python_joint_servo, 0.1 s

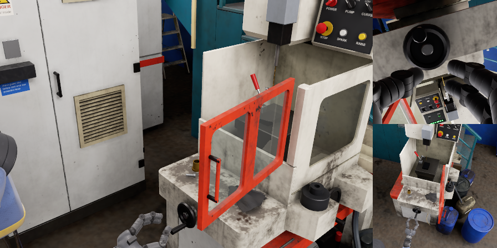R joints -41 35 -3 132 26 -1 -49, 535 -385 829, 100 2 7, -4 95 32, 29, tips 0 -27 177, 15 26 178, -15 25 179. Torso joints 645. Camera -130 -1199 1756, 62 65 -45, 73 -69 1
arm.servo_j([-0.721, 0.604, -0.060, 2.310, 0.447, -0.018, -0.851])
arm.gripper.move(0.029)
arm.move_thumb(0.000, -0.027, 0.177)
arm.move_index(0.015, 0.026, 0.178)
arm.move_middle(-0.015, 0.025, 0.179)
torso.move(0.645)

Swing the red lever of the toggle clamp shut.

arm.servo_j([-0.673, 0.613, -0.047, 2.356, 0.443, -0.056, -0.823])
arm.move_index(0.015, 0.025, 0.178)
